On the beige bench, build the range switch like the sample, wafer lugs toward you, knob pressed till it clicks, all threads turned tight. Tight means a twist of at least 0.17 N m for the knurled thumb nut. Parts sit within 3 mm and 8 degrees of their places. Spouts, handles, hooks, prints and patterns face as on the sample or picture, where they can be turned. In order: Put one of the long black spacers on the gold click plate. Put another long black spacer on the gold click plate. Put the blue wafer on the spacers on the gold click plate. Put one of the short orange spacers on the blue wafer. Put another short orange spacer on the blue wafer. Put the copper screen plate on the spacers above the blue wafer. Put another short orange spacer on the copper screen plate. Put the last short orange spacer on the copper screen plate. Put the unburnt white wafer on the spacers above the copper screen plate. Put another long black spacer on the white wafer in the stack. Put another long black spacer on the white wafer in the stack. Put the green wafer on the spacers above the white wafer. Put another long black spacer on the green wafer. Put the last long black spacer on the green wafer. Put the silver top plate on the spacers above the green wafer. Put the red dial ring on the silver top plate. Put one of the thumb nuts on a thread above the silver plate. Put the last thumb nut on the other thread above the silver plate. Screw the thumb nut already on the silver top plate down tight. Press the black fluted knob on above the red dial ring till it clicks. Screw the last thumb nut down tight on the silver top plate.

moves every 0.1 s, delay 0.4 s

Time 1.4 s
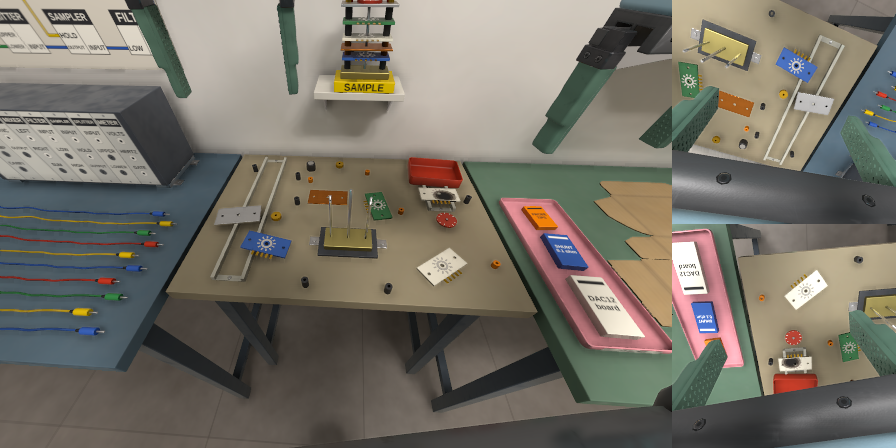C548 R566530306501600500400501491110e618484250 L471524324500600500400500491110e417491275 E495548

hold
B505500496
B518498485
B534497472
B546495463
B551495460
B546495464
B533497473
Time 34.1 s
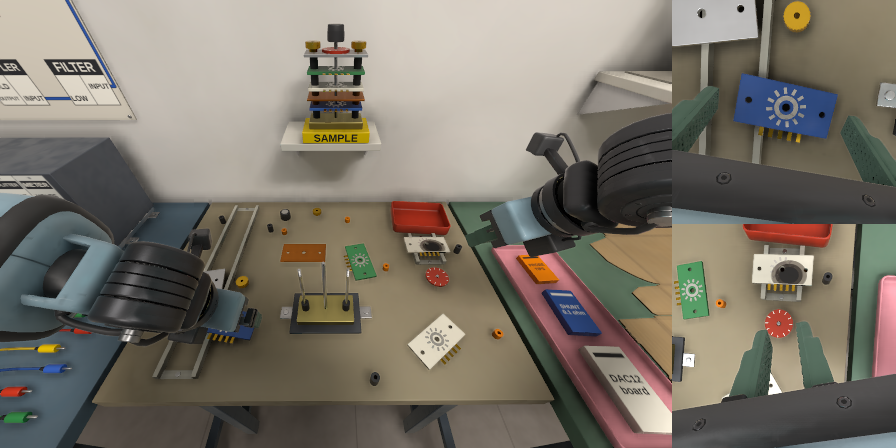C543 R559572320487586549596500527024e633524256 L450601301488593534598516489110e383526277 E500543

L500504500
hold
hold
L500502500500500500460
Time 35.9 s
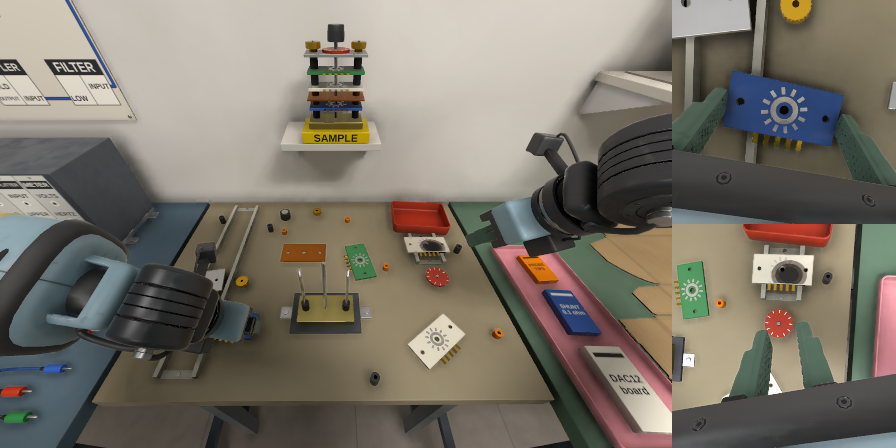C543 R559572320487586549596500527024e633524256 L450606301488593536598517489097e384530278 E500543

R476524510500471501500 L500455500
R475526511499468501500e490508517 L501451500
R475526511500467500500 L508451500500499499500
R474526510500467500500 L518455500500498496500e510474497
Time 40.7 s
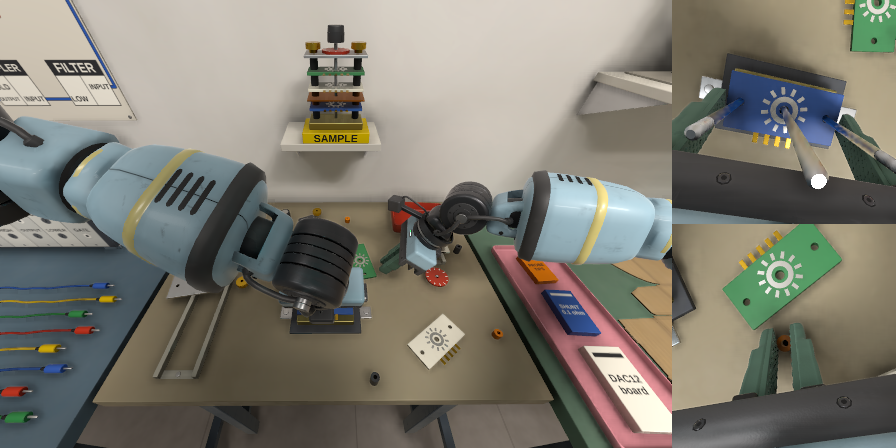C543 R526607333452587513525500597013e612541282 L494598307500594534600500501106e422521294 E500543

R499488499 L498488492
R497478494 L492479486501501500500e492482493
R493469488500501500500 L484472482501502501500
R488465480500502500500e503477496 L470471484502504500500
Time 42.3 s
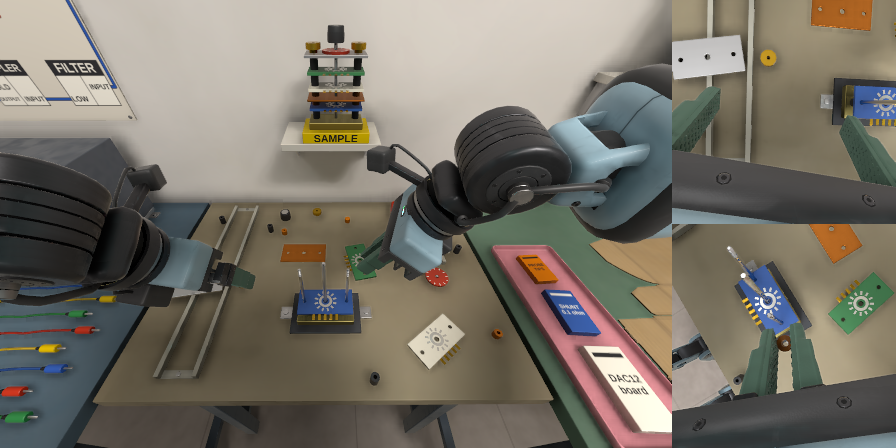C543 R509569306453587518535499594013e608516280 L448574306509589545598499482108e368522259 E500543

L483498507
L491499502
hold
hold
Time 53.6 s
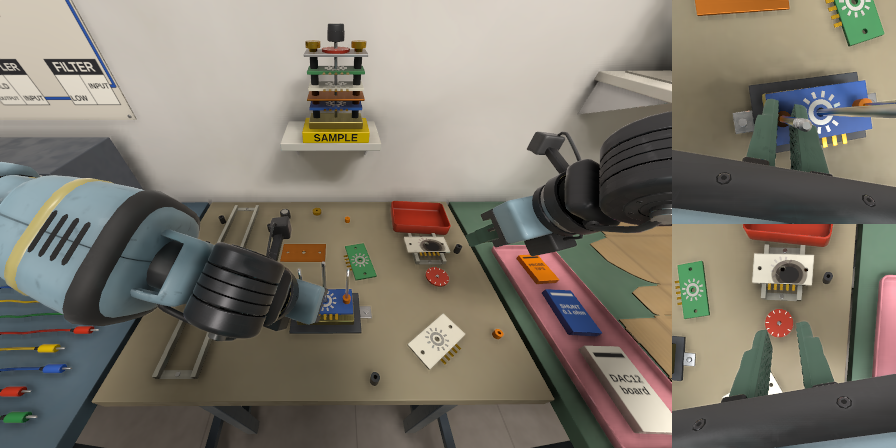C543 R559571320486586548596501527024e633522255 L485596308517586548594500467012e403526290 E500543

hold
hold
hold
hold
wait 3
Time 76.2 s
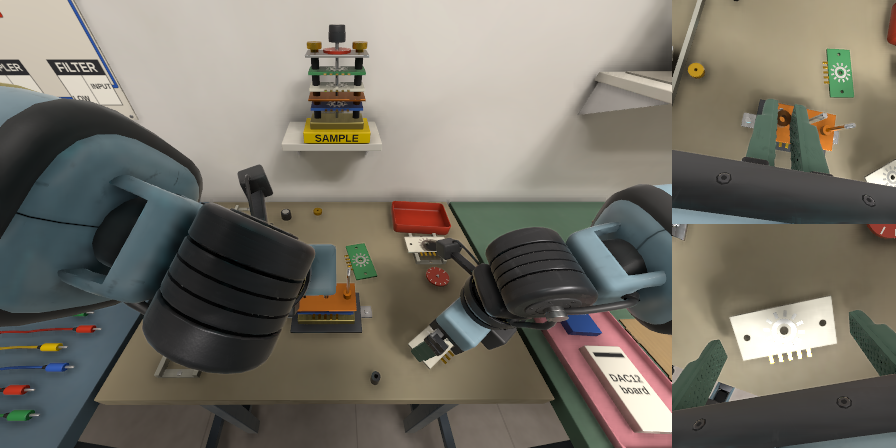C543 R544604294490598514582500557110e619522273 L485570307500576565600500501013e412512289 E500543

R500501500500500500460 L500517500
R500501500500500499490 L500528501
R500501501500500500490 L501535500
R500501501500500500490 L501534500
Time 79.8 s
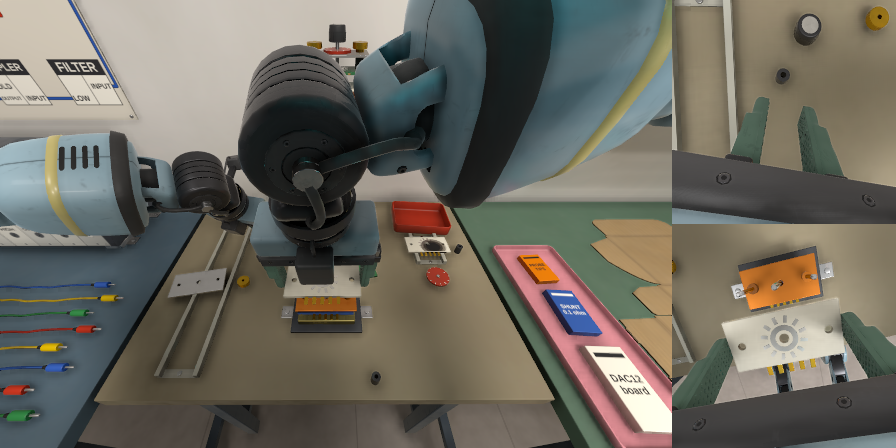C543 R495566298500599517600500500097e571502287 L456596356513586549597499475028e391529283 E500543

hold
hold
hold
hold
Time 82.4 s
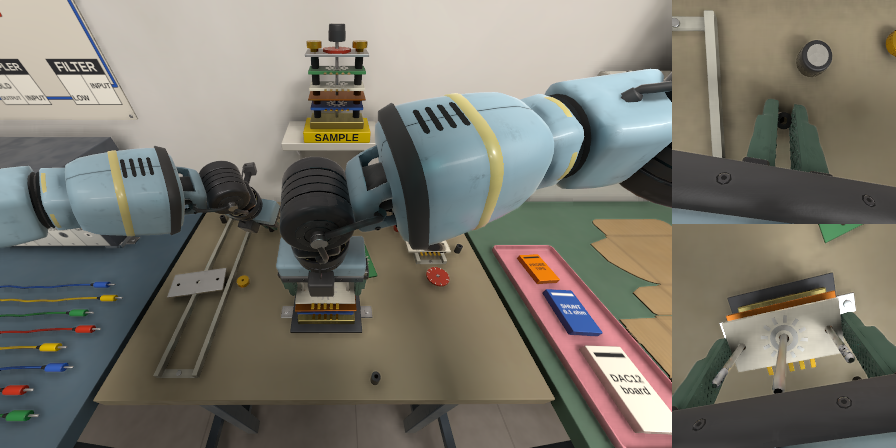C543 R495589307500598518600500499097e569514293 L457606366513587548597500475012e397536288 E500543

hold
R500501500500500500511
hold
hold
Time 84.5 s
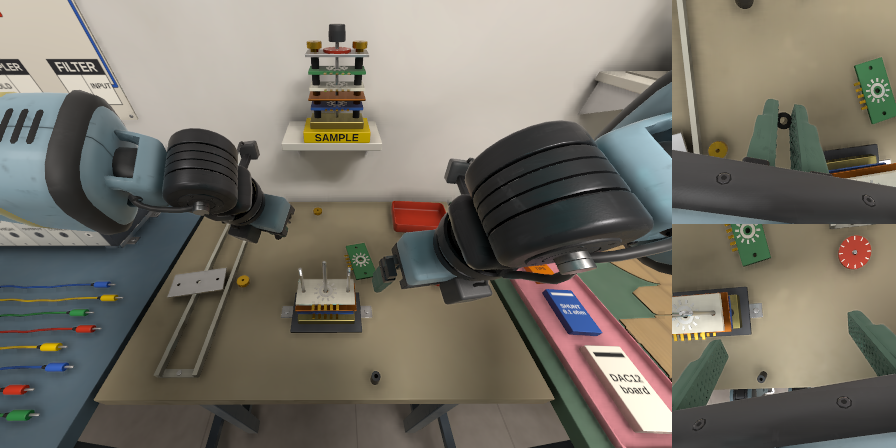C543 R534572303493592538599501517108e613512274 L473578330516586548595500469012e393517281 E500543

R534500527505496500500 L516490465
R525500517503498500500 L510501479500501500500
R516500507 L504509493
R508500502 L500508499
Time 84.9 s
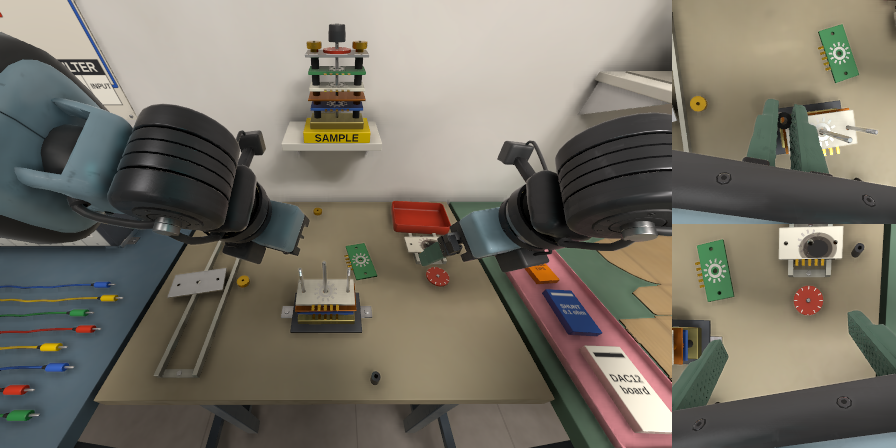C543 R552572316488588546597501525108e629521261 L482568312517586547594500467012e397508280 E500543

hold
hold
hold
hold
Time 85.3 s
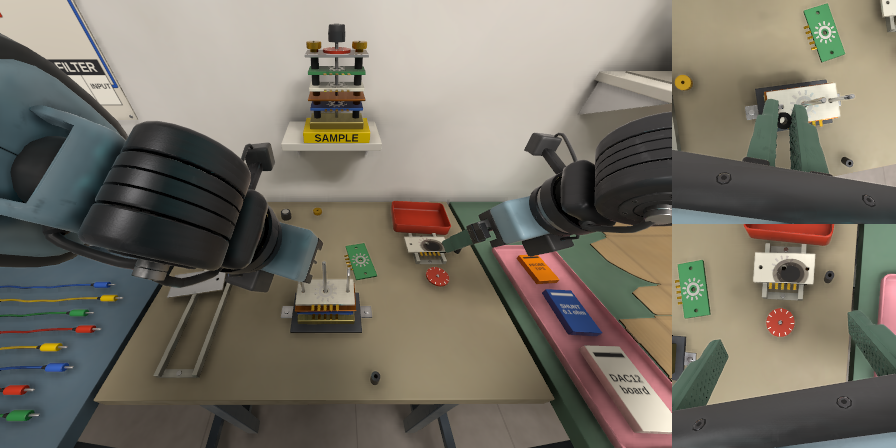C543 R560572321487587548596500526108e633525256 L484569306517586547594500466012e400507281 E500543

hold
R499500500
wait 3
L501501503
L503502506
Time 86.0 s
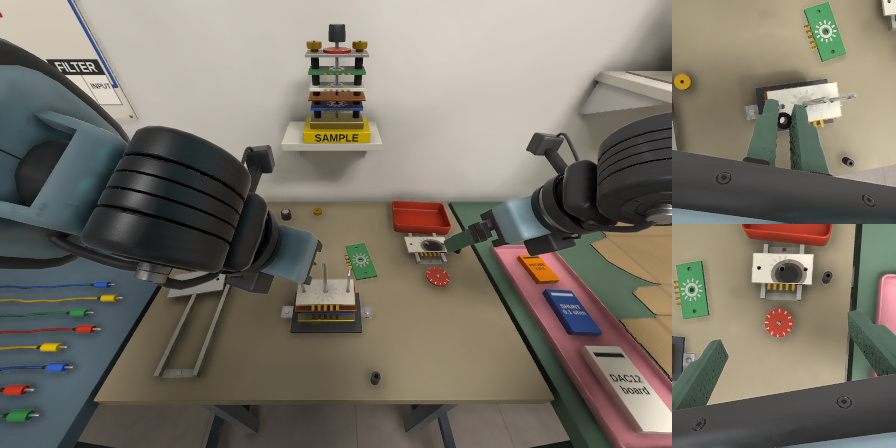C543 R560572321487587548596500526108e633525256 L484569306517586547594500466012e400507281 E500543

L503503508e504498501
L503503507e503499501
Re500497499 L502504504
L501507501
L500510500
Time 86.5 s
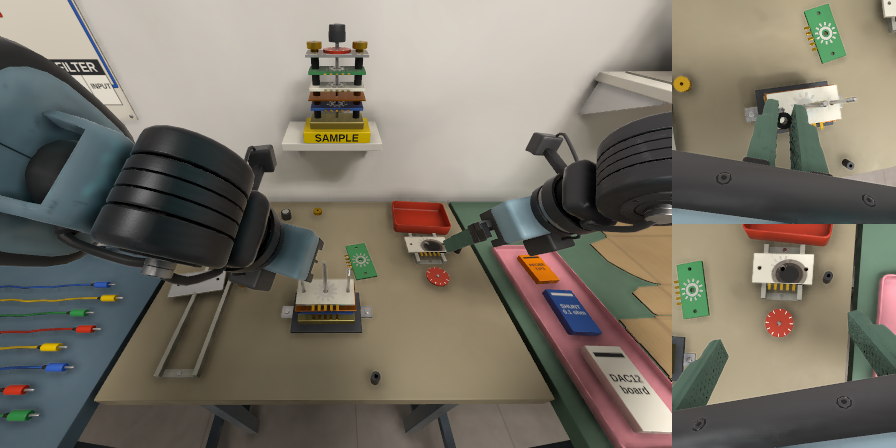C543 R560572321487587548596500526108e633525256 L485570308517587547594500466012e401508282 E500543

L500513500
L500523500
L500527500
L500527500
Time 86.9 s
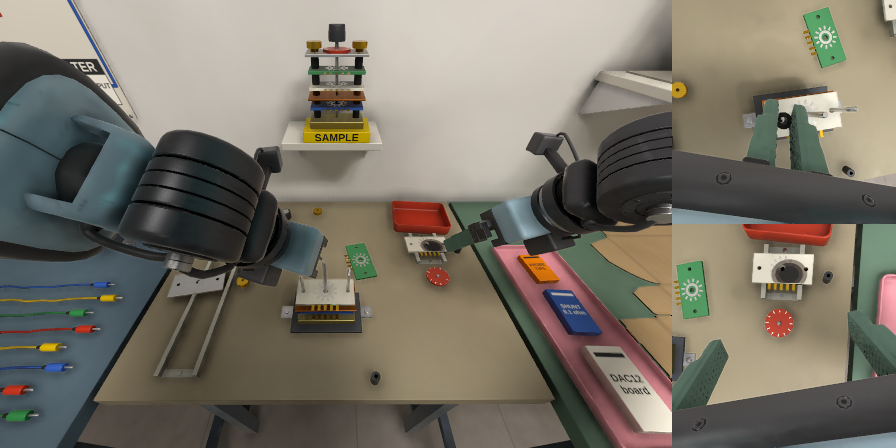C543 R560572321487587548596500526108e633524256 L486572309517586547594500466012e401508283 E500543

L500522500e503511506
L500516500e503507504
L500510500e502504502
L500505500
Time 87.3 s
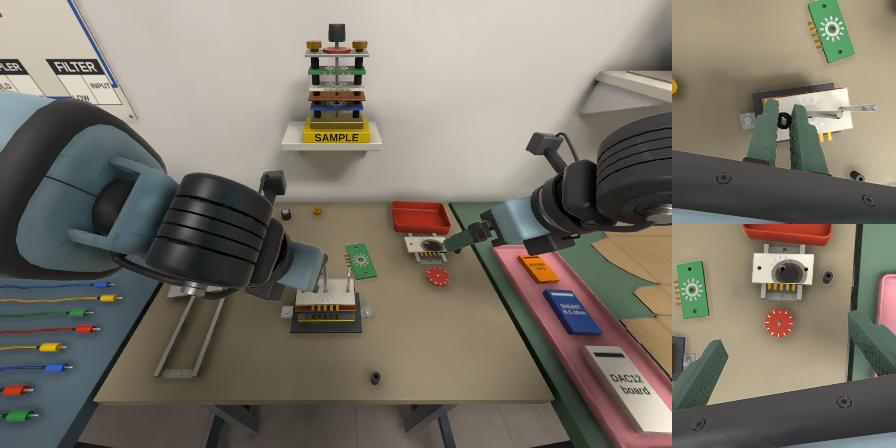C543 R560572321487587548596500526108e633524256 L486580309517587547594500466012e402513285 E500543

hold
hold
hold
L500502500500500500512
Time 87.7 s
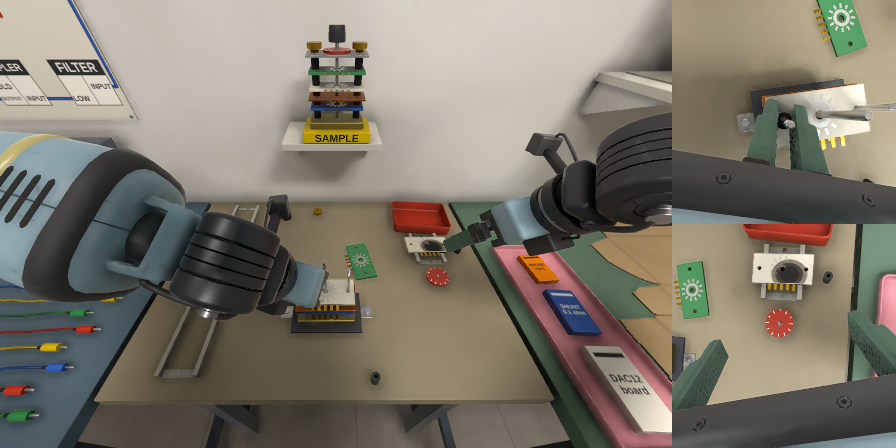C543 R560572321487587548596500526108e633524256 L486587309517586547594500466012e403517287 E500543

hold
hold
hold
L499497497
L497494492
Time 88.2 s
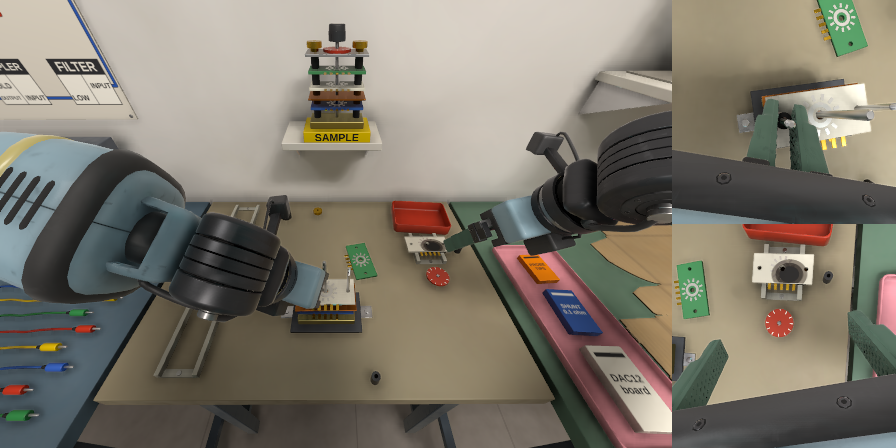C543 R560571321487587548596500526108e633524256 L486588309517586548594500466024e403517287 E500543

L499491482500500500504
L504489470500499500500
L516494464500498500500e528488507
L532504466500497500500e551492515
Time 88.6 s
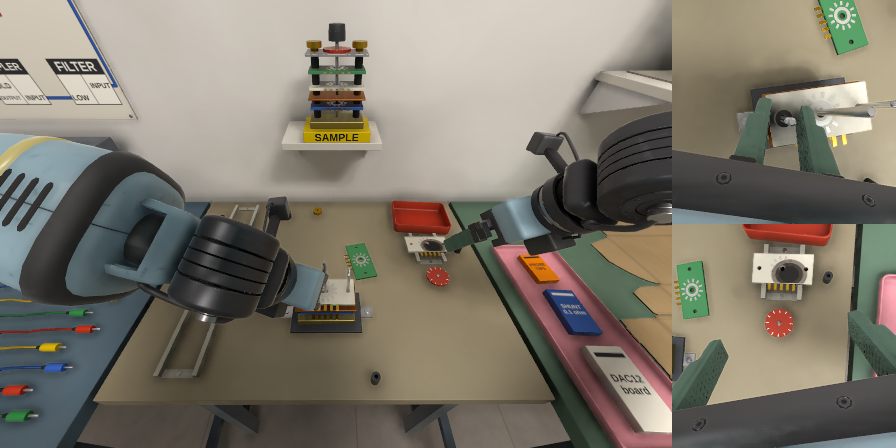C543 R560572321487587548596500526108e633524256 L485587308517586548594500466024e403516287 E500543

L543513470499497500500e565500518
L547516472499496500500e571507515
L544516474499496500500e567509509
L540517476499497500500e561511503
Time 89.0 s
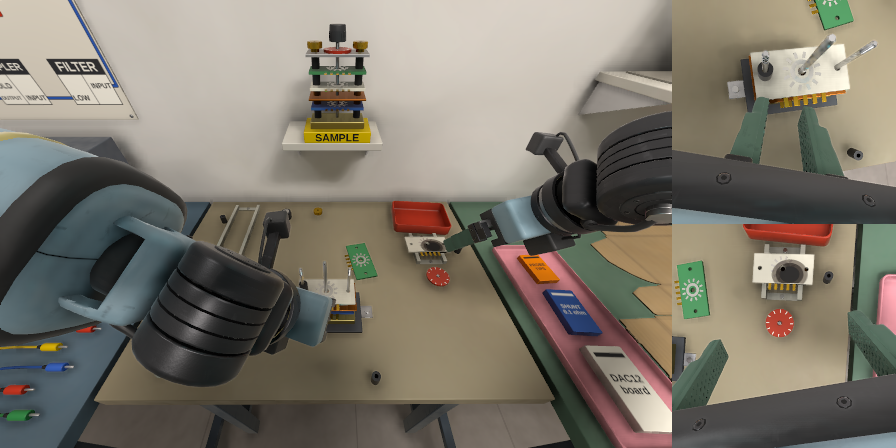C543 R560572321487587548596500526108e633524256 L490584296516586548595500468028e408513288 E500543

L529517482500498500500e545513501
L514517491e524513501
L504512498
L501506500
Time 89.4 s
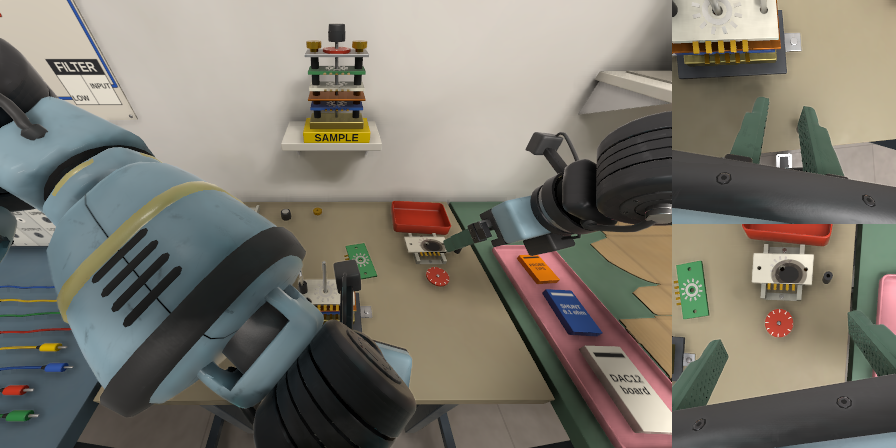C543 R560572321487587548597500526108e633524256 L511592283513587548597500474028e443516294 E500543

hold
L500500500
hold
L499502500
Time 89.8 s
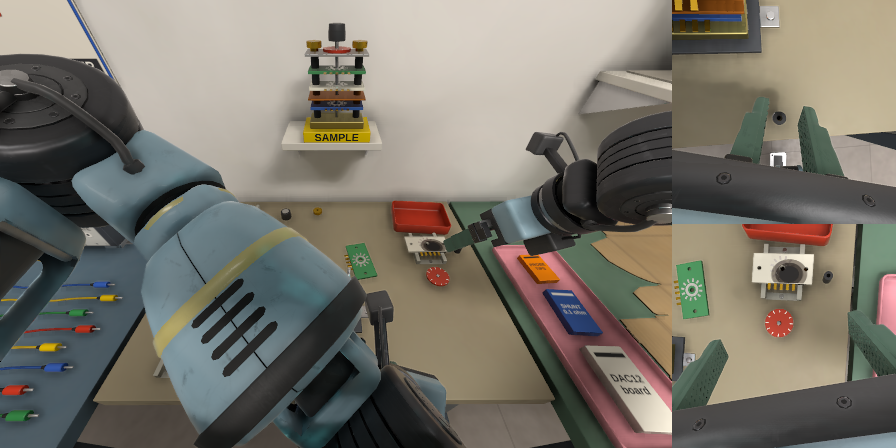C543 R560572321487587548596500526108e633524256 L515597281513587548597500475028e450520294 E500543

L500507500
L501513500
L501519500
L500519500
L500514500
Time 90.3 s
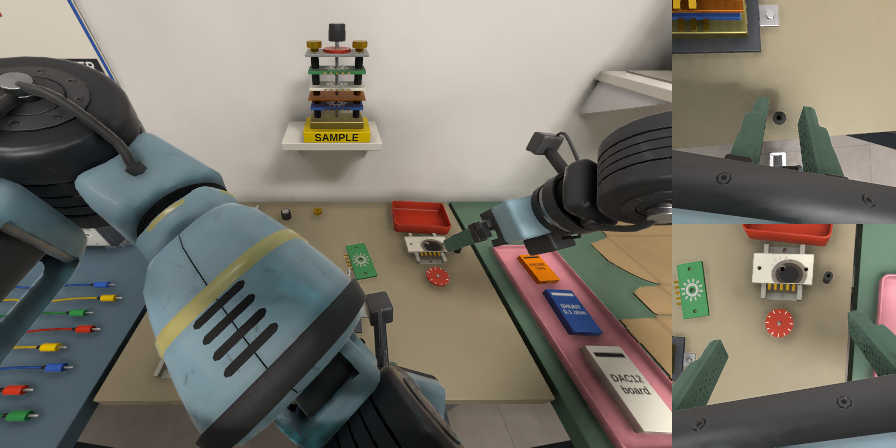C543 R560571321487587548596500526108e633524256 L514598281513587548597500475028e450521295 E500543

L500508500
L500504500
hold
hold
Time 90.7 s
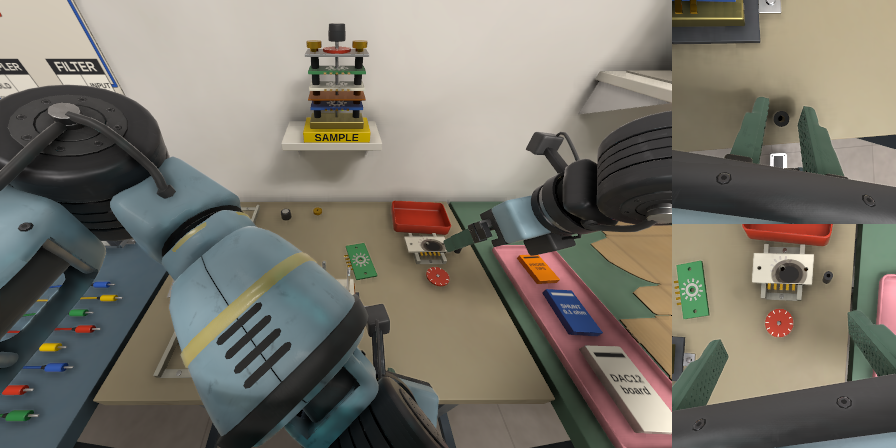C543 R560572321487587548596500526108e633524256 L515605281513587548597500475028e452526295 E500543

L500500500500500500472
hold
hold
hold
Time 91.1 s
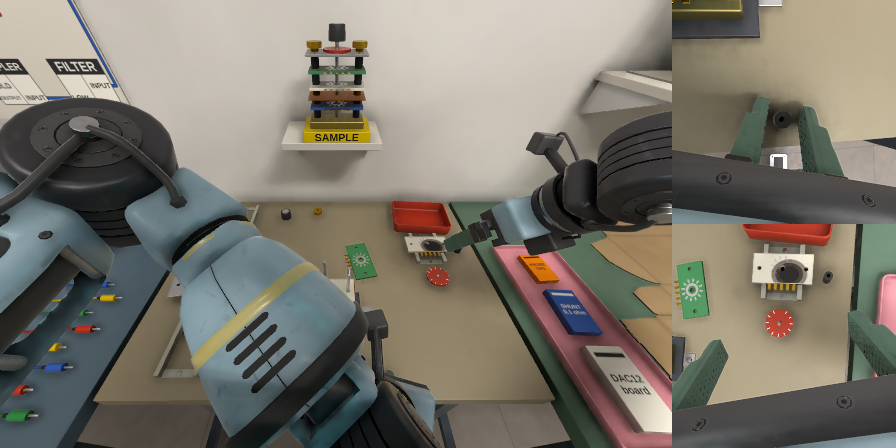C543 R560572321487587548596500526108e633524256 L515607281513587548597500475028e452527295 E500543

hold
hold
hold
hold
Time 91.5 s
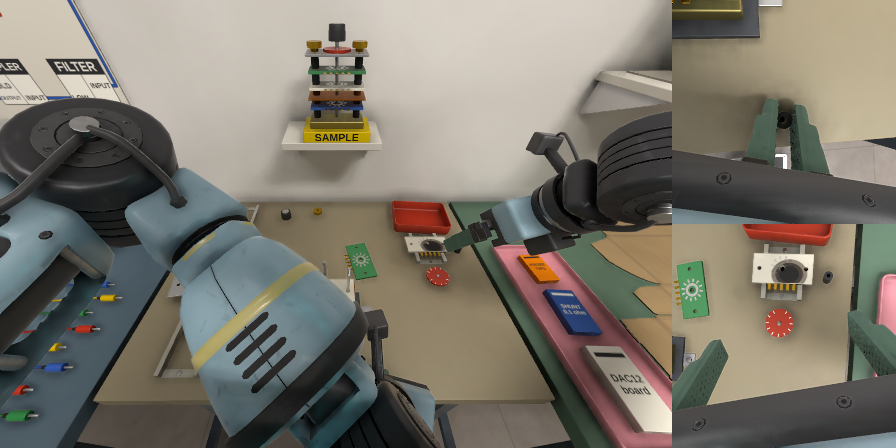C543 R560572321487587548596500526108e633524256 L515607281513587548597500475012e452527295 E500543

L499493500e498492499
L499485501e496488498
L496473507500501500500e484479498
L492464514500502500500
L487458522500502500500
L484457527500503500500
L483456529500503500500e455475490
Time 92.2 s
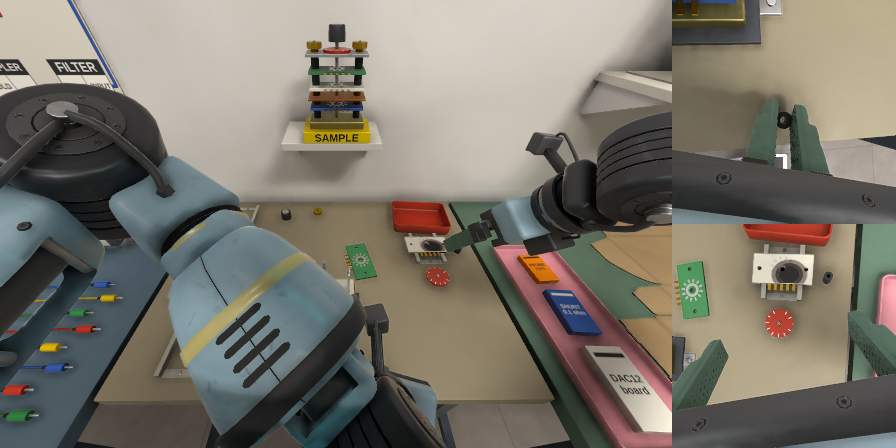C543 R560572321487587548596500526108e633524256 L514603281513587548597500474012e451524295 E500543

L483457530500503500500
L485461529500503500500
L488468528500503500500
L495483523
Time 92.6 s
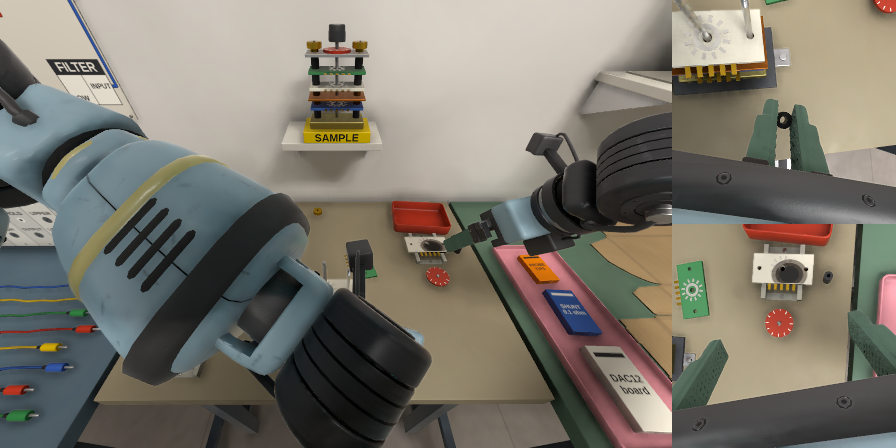C543 R560572321487587548596500526108e633524256 L508582293515587548595500470012e431511292 E500543

R500500500 L501497516
L502503508
L501501503
hold
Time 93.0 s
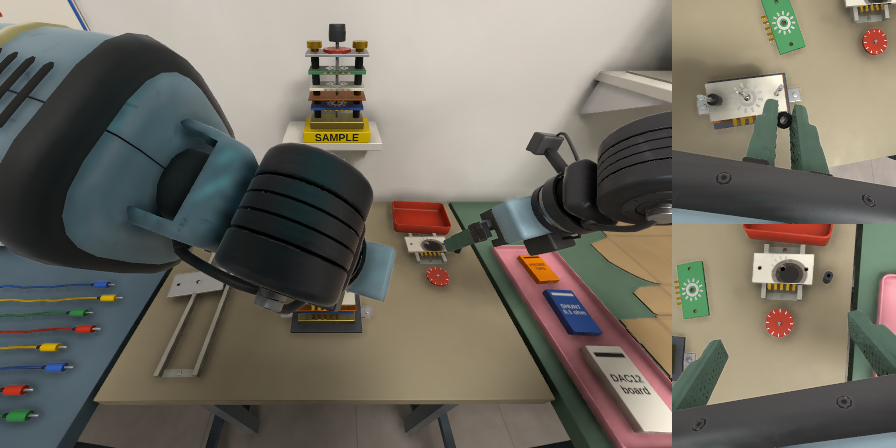C543 R560572321487587548596500526108e633524256 L503569304517587547594499466012e419507289 E500543

hold
hold
hold
L501501503
L502502506
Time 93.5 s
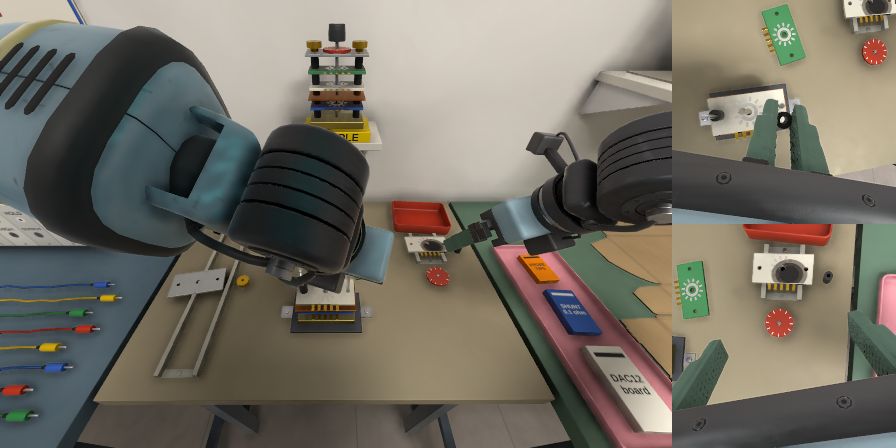C543 R560572321487587548596500526108e633524256 L503569306517587547594500467012e419508289 E500543

L502503508
L502503507
L502504504e502501501
L501506501e502501501
L501510500e503501501
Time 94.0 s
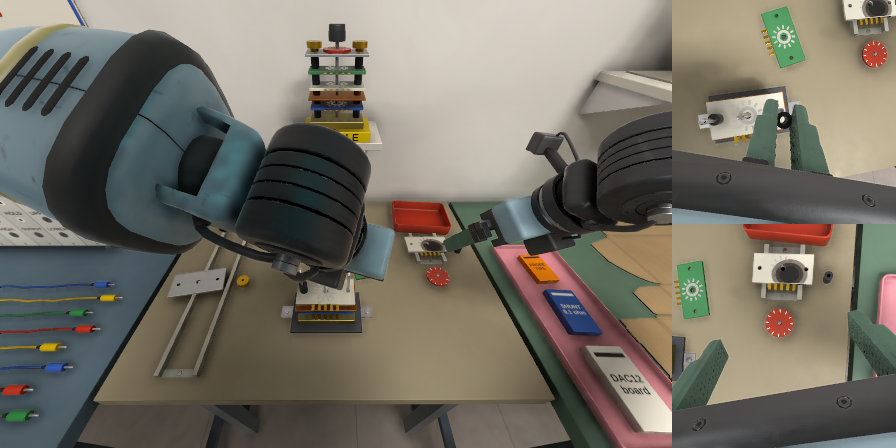C543 R560572321487587548596500526108e633524256 L504570308517587547594500467012e420509290 E500543

L500514500e502506503
L500521500e502511505
L500527500e503513506
L500527500e504514506
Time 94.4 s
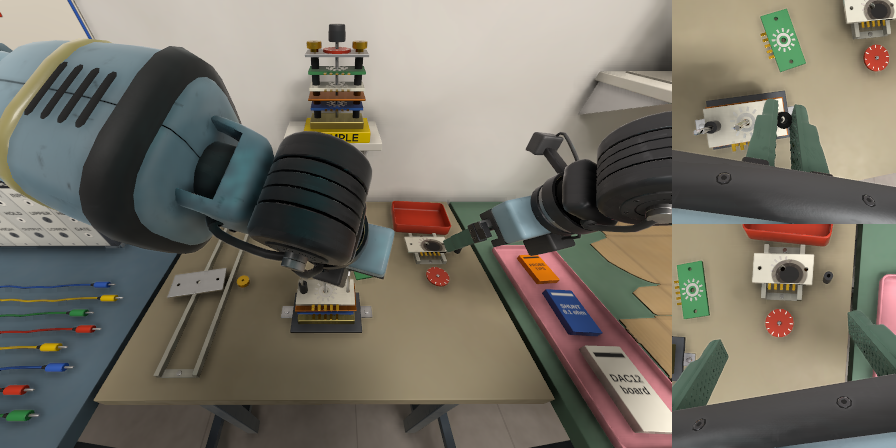C543 R560572321487587548596500526108e633524256 L504572309517587547594500467012e420510290 E500543

L500521500
L500516500
L500510500
L500505500
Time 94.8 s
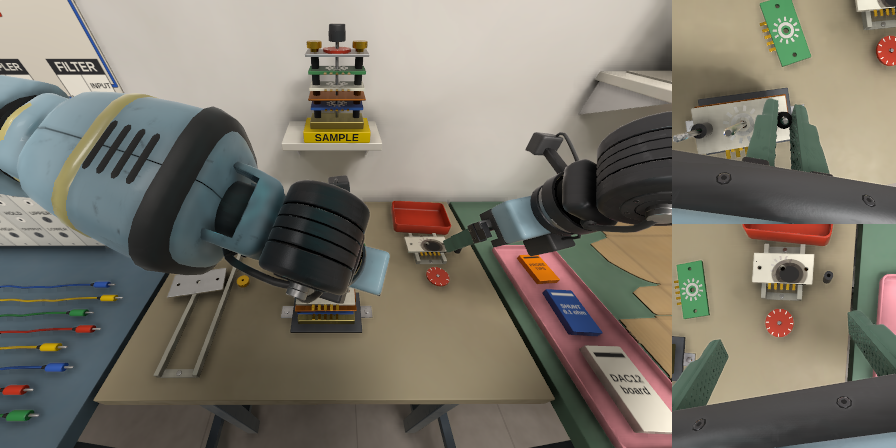C543 R560572321487587548596500526108e633524256 L505582309517587547594500466012e422514292 E500543

hold
hold
L500501499500500500511
hold
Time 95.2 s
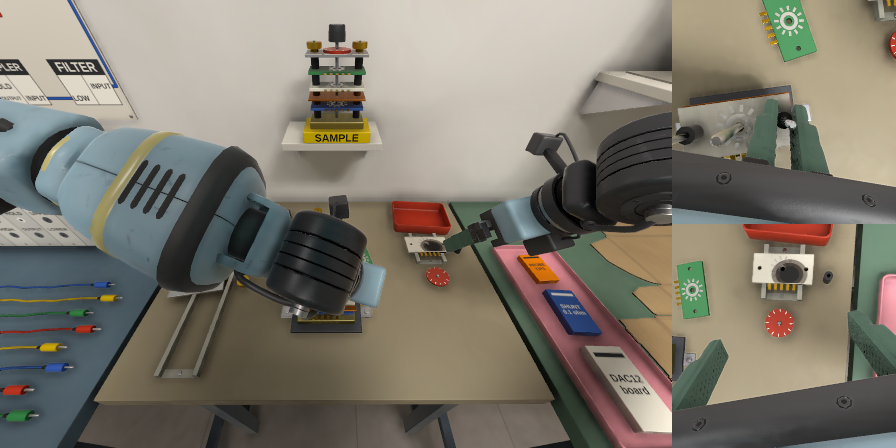C543 R560572321487587548596500526108e633524256 L504588309517587547594500467012e423518294 E500543

hold
hold
R498501501499502500500 L499497498
R493504503498507500500 L497493493
R486509506496515501500 L494486485
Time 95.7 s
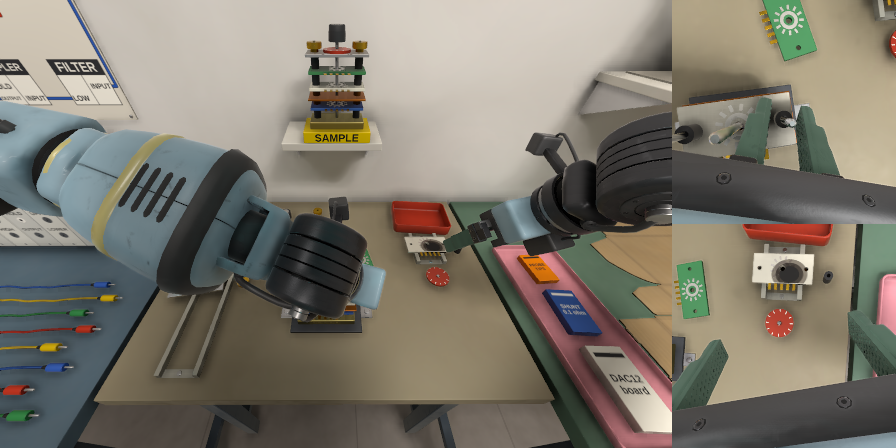C543 R560572321487587548596500526108e633524256 L504588309517586547594500467023e423518294 E500543

R477514510493524501500 L490478475
R471517512490531502500e456487546 L479475474e481480488
R467519512489534502500e449489546 L464478483e464483483
R466519512489535503500e448496541 L452484495e448493479
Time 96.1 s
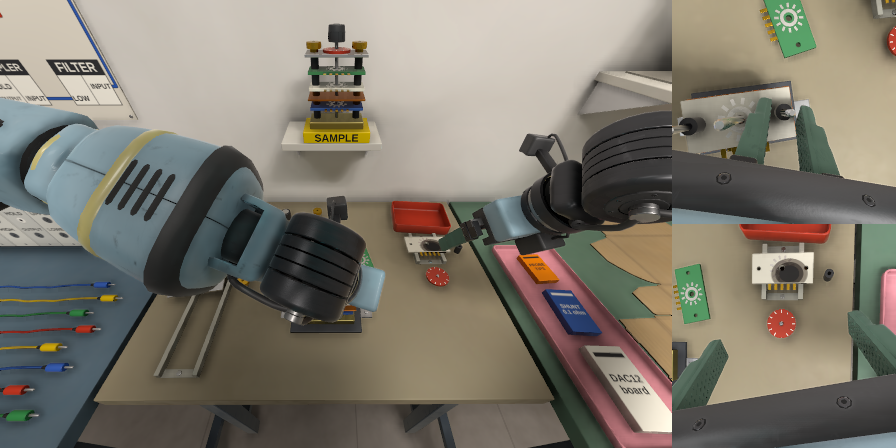C543 R557574322492588546599501515108e629523261 L503585306517587547594500467023e421516293 E500543

R465520512490535504500e450503536 L446490504500499500500e440502474
R465520512491535505500 L444494509e438508469
R465520512491535506500 L444495510500499501500e440511464
R464519512492535508500 L444494510500499501500e443515459
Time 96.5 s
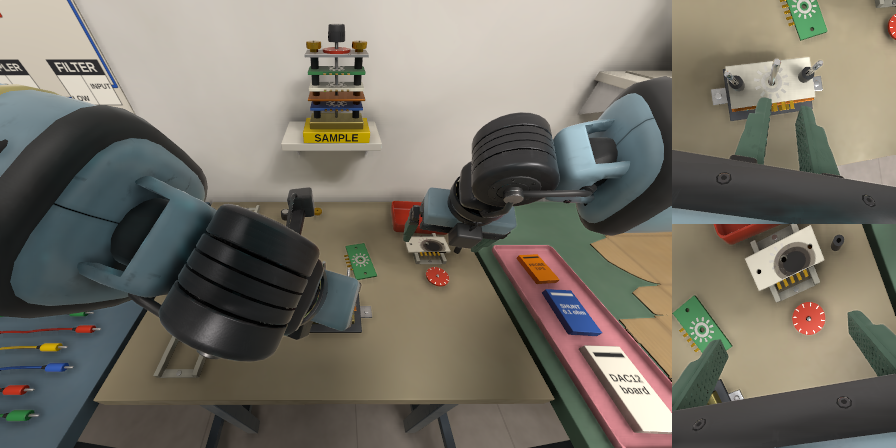C543 R544582327508595531594503467108e609519280 L490576298517586547594500467023e407510286 E500543

R463519512493535509500 L444494509e447518454
R464519512494534509500 L444494509500498500500e452520451
R466521512495532509500 L444494510e459522450
R475521509496524507500 L444495511500498501500e466525452
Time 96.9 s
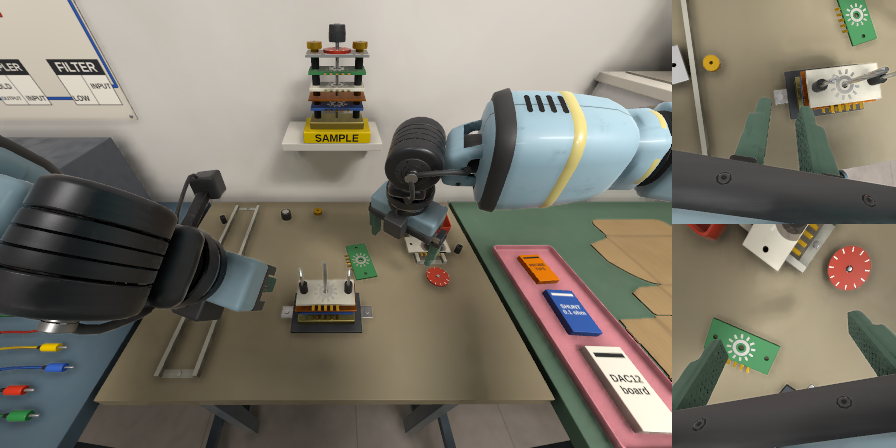C543 R530589332511598514570502428108e594522290 L469573301516586548595500468023e387513275 E500543

R487518505498512504500 L445495513e474528457
R496513502500504501500 L459498520500498501500e485522476
L481503533500496500500e501506505
L496506535
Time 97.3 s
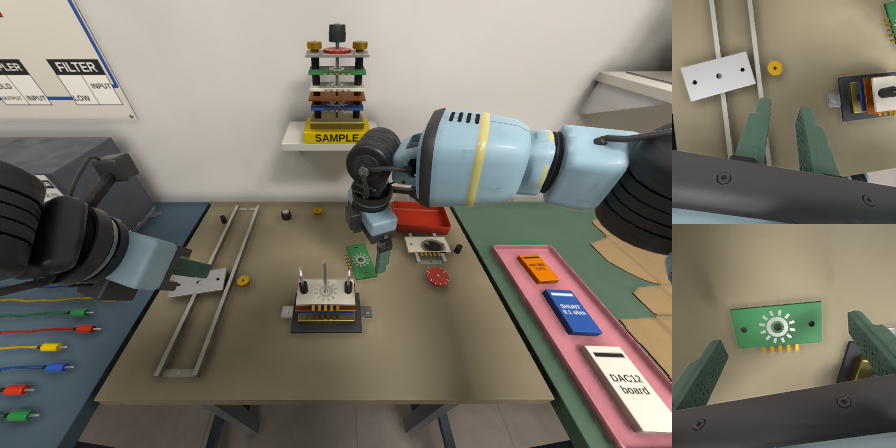C543 R515597337502600501528501404108e579530296 L445571305516586548595499469023e366522255 E500543

L497504523500498501500
L494502509
L496500502
R500500499
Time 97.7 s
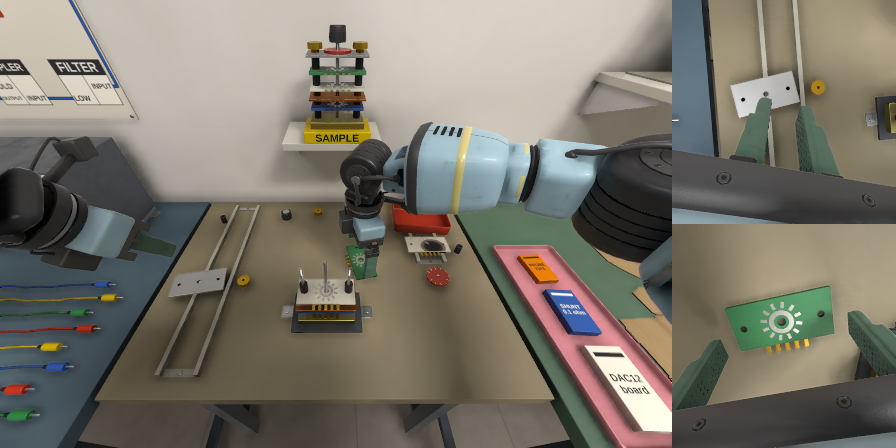C543 R513602338500600500521500402108e576533297 L431571317514587548596499473023e361529247 E500543

hold
hold
hold
hold
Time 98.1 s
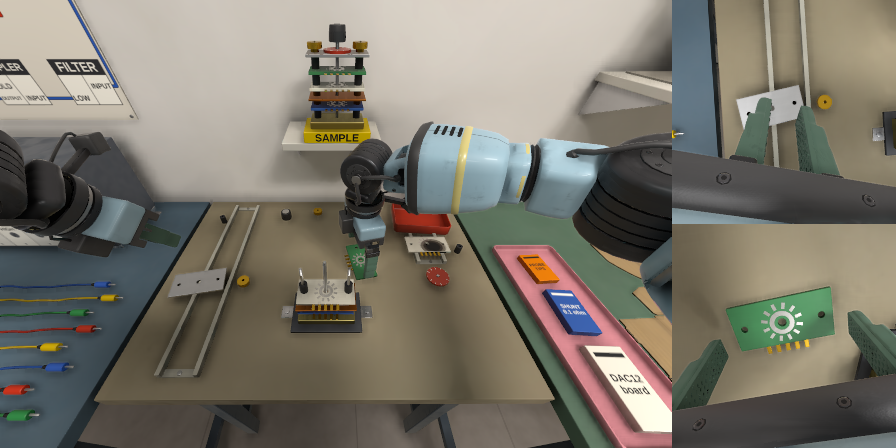C543 R513602338500600500521500402108e576533297 L429572320513587548597500474023e361530248 E500543

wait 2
R500503501
R501507501500501500500
R501512501
R501514501500502501500
R500512501
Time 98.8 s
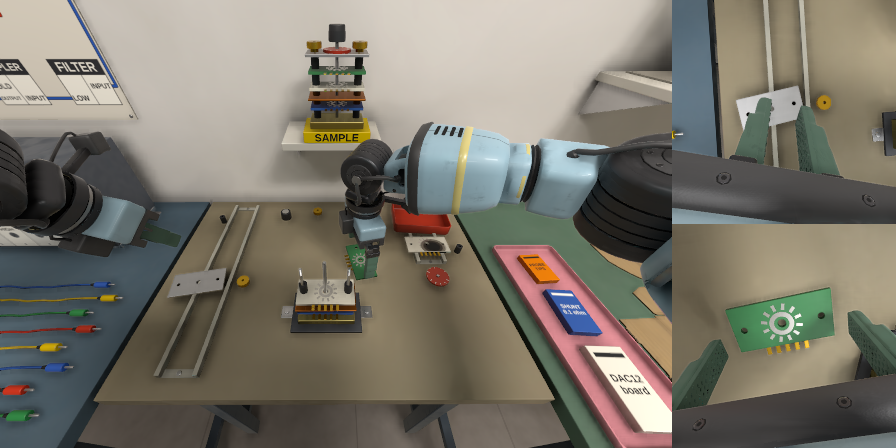C543 R513602338500600500521500402108e576534297 L429572320513587548597500474023e361529248 E500543

R501507501
R500504500
hold
hold
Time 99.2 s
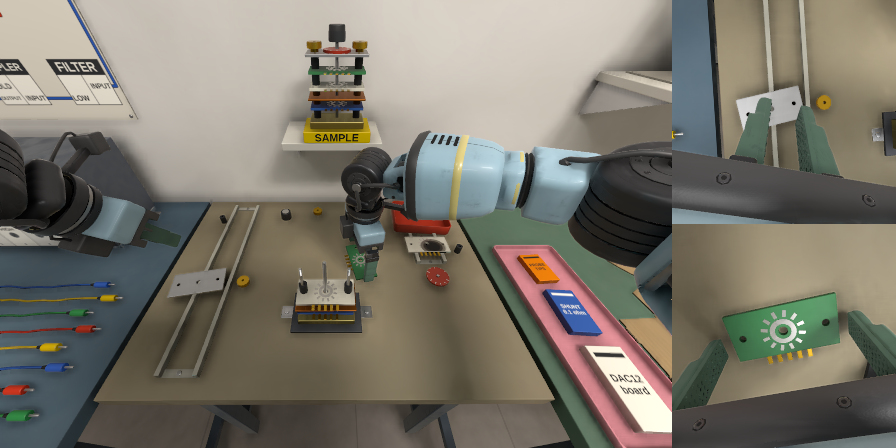C543 R514607338500600500519500402108e576537297 L429572320513587548597500474023e361529248 E500543

R500501500500500500460
R500501500500500500460
R500501500500500500460
R500501500500500500460
R500501500500500500490
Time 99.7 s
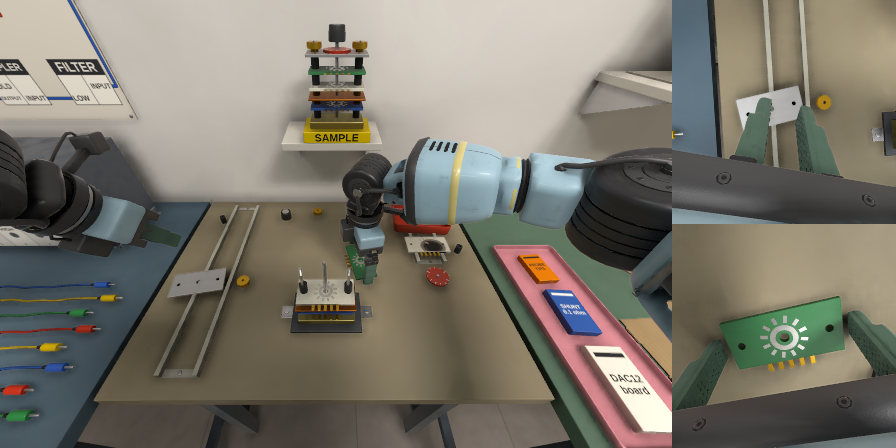C543 R514608339500600500519500402108e576537297 L429572320513587548597500474023e361529248 E500543

R500501500500500500490
R500501500500500500490
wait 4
R500494500 L500501505500495500505
R500486500 L499504511500489500500
R500472500500499500500 L497508520500481500500
R499460498500497500500 L495511528500473500500
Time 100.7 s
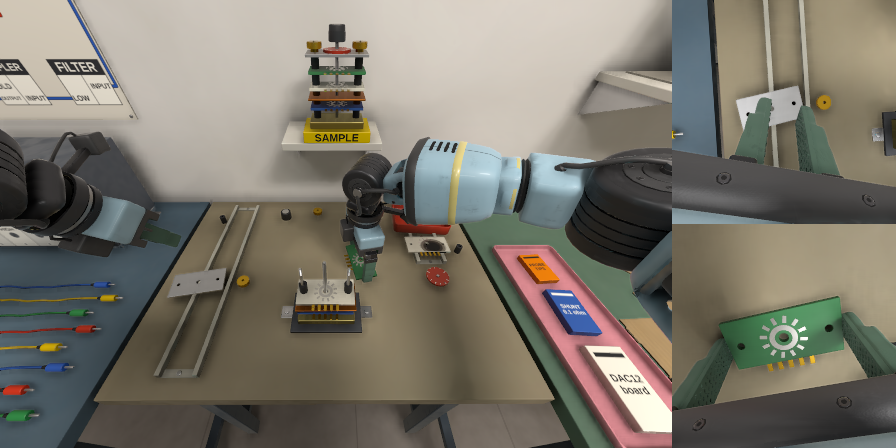C543 R514608339499600500519500402097e576537297 L429572320513587548597500474023e361529248 E500543

R497452494500493500500 L494513534500468500500e524490536
R494450489500488500500 L494514536500466500500
R491450482499481500500 L494513536501465500500
R488453475499474499500 L495514534500465500500
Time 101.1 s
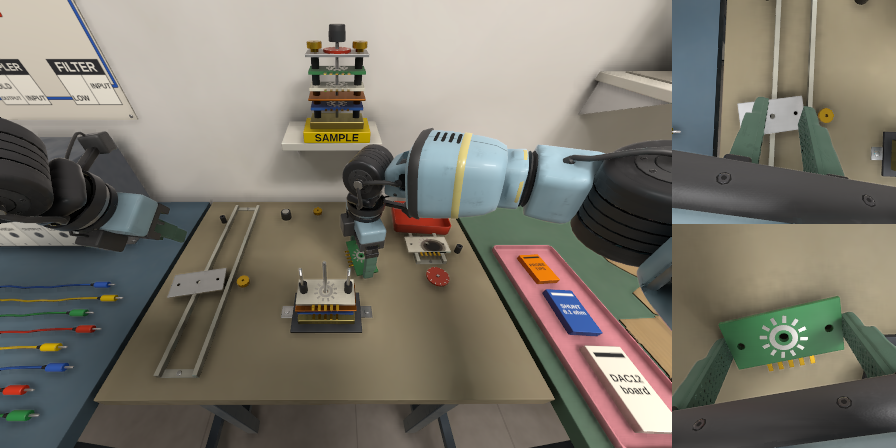C543 R514600338499600500520500402097e577531296 L428574326502587550600500495028e365528256 E500543

R485457470500469499500 L495515534500465500500
R484462468500467500500 L495515533500465500500e540503535
R483471466499465500500 L495514533500465500500e542504532
R483480466499465500500 L496513532501466500500
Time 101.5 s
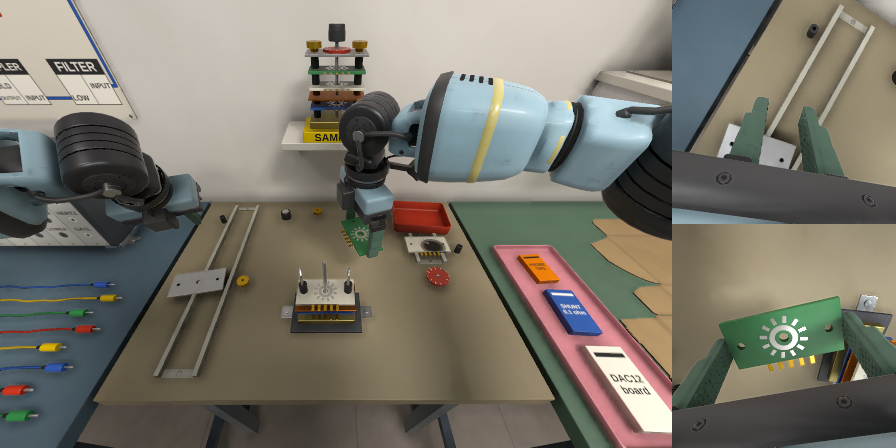C543 R511578332500600500542500409097e577521294 L425580341478587545590500544028e378526273 E500543

R484489469499468500500 L496514529500469500500
R486493472499471500500 L497512527500472500500
R488498476499475500500 L498511523500476500500
R490502480500480501500 L499510518500481500500
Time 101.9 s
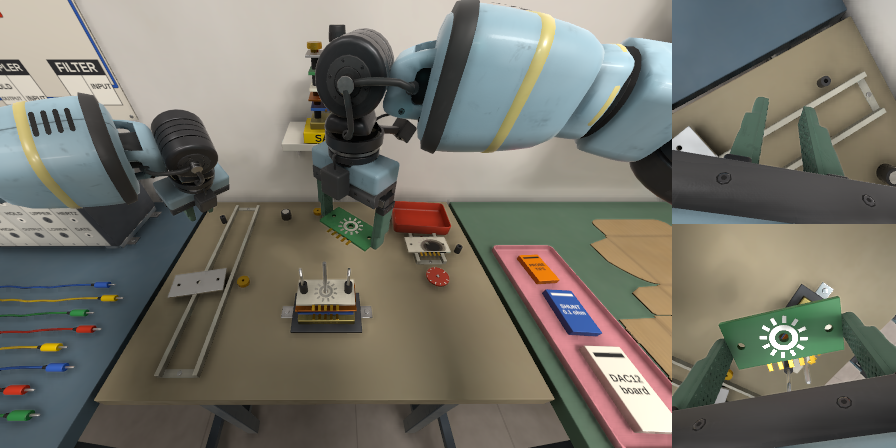C543 R504564318500600500580500441097e575515293 L423586356459587528556500583028e396529287 E500543

R492505484500483500500 L499510514500484500500
R493506485500484500500e496501501 L499510514501486500500
R494508488499488500500e498502501 L499511511501489500500
R497511493499494500500 L499513505500494500500
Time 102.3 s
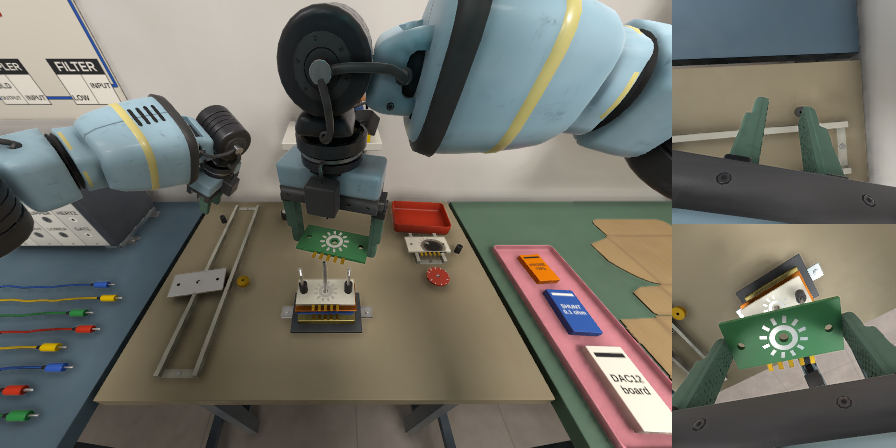C543 R498562306500600500598500478097e573515293 L422591367451587509519501598028e414535295 E500543

R499511498500498500500 L499511502500497501500
hold
R500501500 L500501500
hold
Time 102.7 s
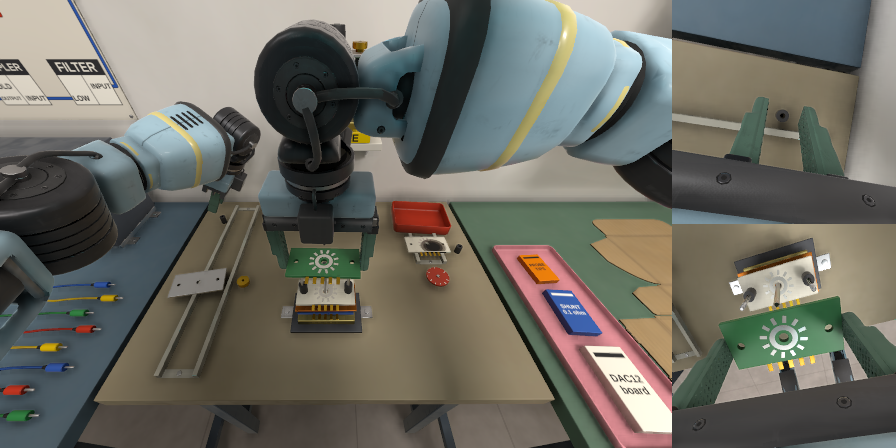C543 R496564301500600500600500497097e571516294 L422594371450587501502500600028e426540298 E500543

hold
R500501503 L499504501
R500501506 L499509500
R500501510 L500516500
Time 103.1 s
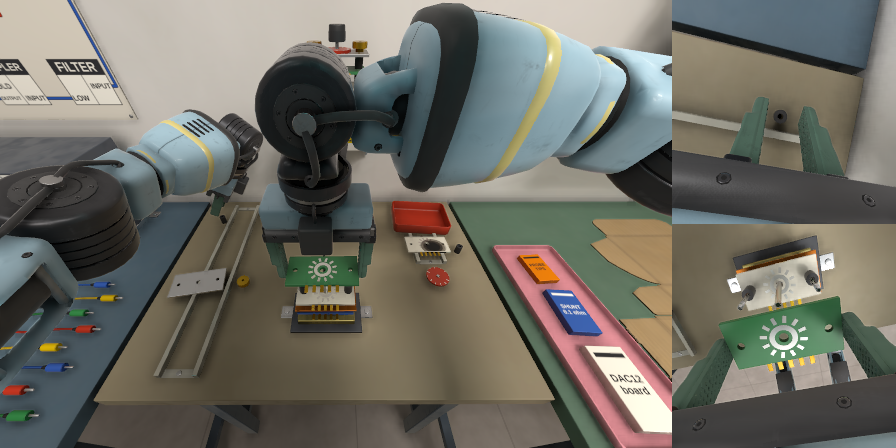C543 R495567301500600500600500499097e571517294 L421597372450586499499500600028e429542298 E500543

R500501513 L500519500
R500501512 L500516500
R500501508 L500510500500501499471
R500504504 L500505500
